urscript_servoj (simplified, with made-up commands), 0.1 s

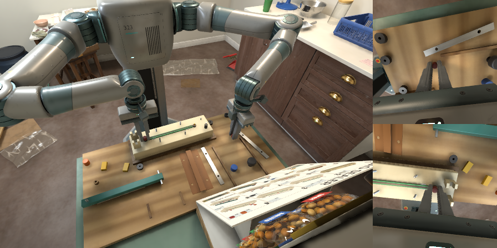R joints 86 34 -91 125 -95 90 -87, 475 -114 93, 0 0 -100, -3 -100 0, 14. L joints 93 48 -109 111 85 -74 -28, 556 266 32, 0 0 -100, 100 -3 0, 14. Torso joints 672. Base. Camera 982 -131 688, -63 25 -73, 36 93 0
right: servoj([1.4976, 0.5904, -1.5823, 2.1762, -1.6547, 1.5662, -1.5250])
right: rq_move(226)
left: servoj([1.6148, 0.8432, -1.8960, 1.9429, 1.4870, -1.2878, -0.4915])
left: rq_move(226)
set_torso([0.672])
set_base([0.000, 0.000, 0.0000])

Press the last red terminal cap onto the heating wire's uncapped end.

right: servoj([1.5011, 0.5899, -1.5792, 2.1738, -1.6474, 1.5687, -1.5268])
right: rq_move(202)
left: servoj([1.6137, 0.8428, -1.8967, 1.9426, 1.4860, -1.2866, -0.4912])
left: rq_move(255)
set_base([0.000, 0.000, 0.0001])
